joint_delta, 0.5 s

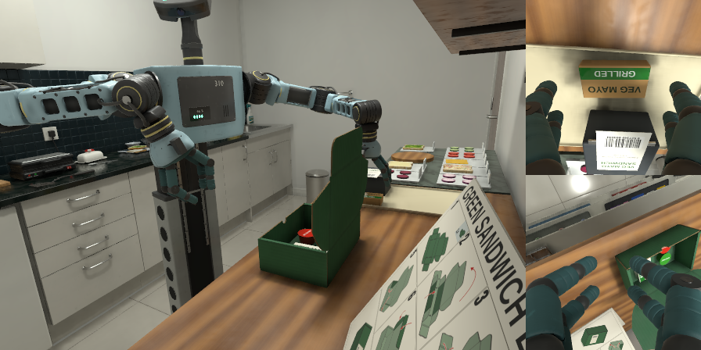R joints 49 85 -49 130 98 -71 -46, 390 -232 1052, 14 38 -91, 0 92 39, 32, tips 19 -24 131, 19 24 131, -19 24 131, -19 -24 131. L joints 56 67 -65 103 71 -93 53, 444 362 948, -5 13 -99, -95 -32 0, 112, tips 19 66 131, 19 -66 131, -19 -66 131, -19 66 131. Torso joints 770. Base. Camera 969 -563 1247, -72 65 -25, 68 73 -6

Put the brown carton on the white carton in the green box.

R500500500500500500500499i500499501m500501500r500500500 L485497492492488521500500t500499500i500500500m500500500r500500500 B500500500
